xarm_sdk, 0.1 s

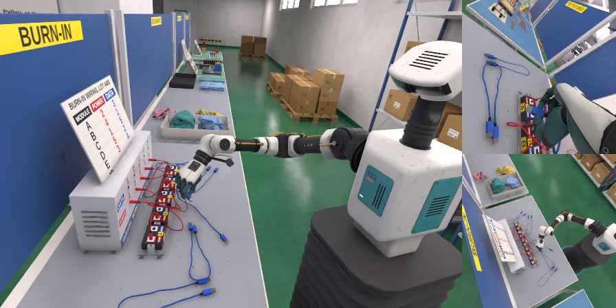R 486 -408 1006, 29 2 -96, 65 73 21, 4, tips 19 33 107, 19 58 109, 7 45 62, -10 43 56, -22 42 51. Base. Camera 635 440 1619, -31 -84 -44, -95 31 8
arm.set_servo_cartesian([485.8, -408.0, 1006.2, 167.4, 11.4, 135.8])
arm.set_gripper_position(35)
arm.move_thumb(18.6, 32.8, 106.8)
arm.move_index(19.1, 58.0, 108.6)
arm.move_middle(6.7, 45.4, 62.4)
arm.move_ring(-9.7, 42.6, 55.9)
arm.move_little(-21.8, 41.5, 50.8)
base.move(0.0, 0.0, 0.0)

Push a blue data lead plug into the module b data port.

arm.set_servo_cartesian([510.0, -437.5, 1021.6, 167.8, 24.6, 143.5])
arm.set_gripper_position(0)
arm.move_thumb(18.5, 40.8, 102.8)
arm.move_index(20.2, 49.1, 103.7)
arm.move_middle(6.7, 45.5, 62.4)
arm.move_ring(-9.8, 42.4, 56.0)
arm.move_little(-21.3, 41.1, 50.6)
base.move(0.0, 0.2, 0.0)
